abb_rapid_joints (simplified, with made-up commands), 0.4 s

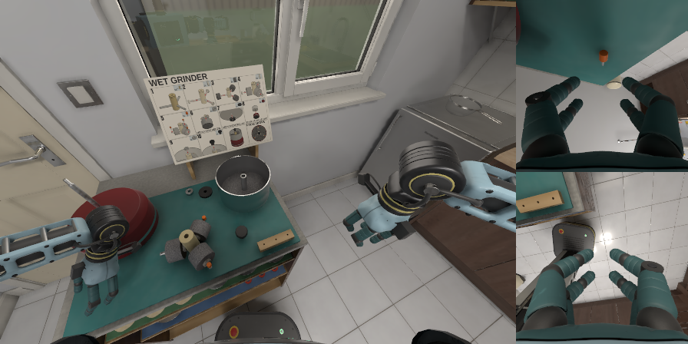R joints 71 82 -64 144 -86 97 -39, 306 -256 1040, 0 -1 -100, 18 -98 1, 21, tips 19 -19 131, 19 18 131, -19 18 131, -19 -18 131. L joints 79 88 -112 126 -108 102 -85, 212 428 898, -49 38 -78, -62 -79 1, 56, tips 19 35 131, 19 -38 131, -19 -37 131, -19 36 131. Torso joints 744. Base. Camera 133 0 1444, 68 -1 -73, -1 -100 0
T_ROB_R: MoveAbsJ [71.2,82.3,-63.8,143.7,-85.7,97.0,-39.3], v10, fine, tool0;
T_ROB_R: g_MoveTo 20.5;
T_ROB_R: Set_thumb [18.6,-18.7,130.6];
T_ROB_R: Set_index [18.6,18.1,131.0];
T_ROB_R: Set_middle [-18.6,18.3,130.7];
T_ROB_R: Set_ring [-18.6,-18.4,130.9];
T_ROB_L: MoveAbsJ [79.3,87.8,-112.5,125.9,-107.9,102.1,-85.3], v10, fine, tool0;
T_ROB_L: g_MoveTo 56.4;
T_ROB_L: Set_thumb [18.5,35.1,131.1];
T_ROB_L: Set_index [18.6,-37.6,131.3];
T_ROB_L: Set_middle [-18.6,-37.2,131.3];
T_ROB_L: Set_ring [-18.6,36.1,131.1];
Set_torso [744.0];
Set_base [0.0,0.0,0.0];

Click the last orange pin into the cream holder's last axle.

T_ROB_R: MoveAbsJ [71.2,82.4,-63.8,143.8,-85.6,97.0,-39.3], v10, fine, tool0;
T_ROB_R: g_MoveTo 20.4;
T_ROB_R: Set_thumb [18.6,-19.4,130.6];
T_ROB_R: Set_index [18.6,18.3,131.1];
T_ROB_R: Set_middle [-18.6,18.6,130.8];
T_ROB_L: MoveAbsJ [77.5,80.2,-113.4,121.1,-105.8,105.8,-81.6], v80, fine, tool0;
T_ROB_L: g_MoveTo 26.2;
T_ROB_L: Set_thumb [18.5,23.1,131.3];
T_ROB_L: Set_index [18.6,-18.8,131.4];
T_ROB_L: Set_middle [-18.6,-19.0,131.4];
T_ROB_L: Set_ring [-18.6,18.7,131.3];
Set_base [0.1,-0.2,0.0];
